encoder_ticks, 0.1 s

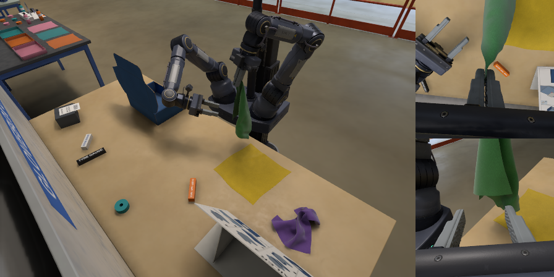R joints -13 45 7 76 47 88 -112, 427 86 1001, -54 79 -29, 83 56 0, 54. L joints -3 1 23 74 -17 92 -171, 411 187 1170, 31 -16 -94, 20 97 -10, 2. Torso joints 390. Base. Camera 1095 649 1675, -52 -49 -70, -64 77 -6
1900,2559,2123,2912,2581,3047,768,54,2019,2063,2313,2885,1851,3100,108,2,390,0,0,2048

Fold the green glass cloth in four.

1900,2571,2125,2895,2578,3060,771,54,2073,2065,2369,2882,1849,3104,84,0,389,0,0,2048
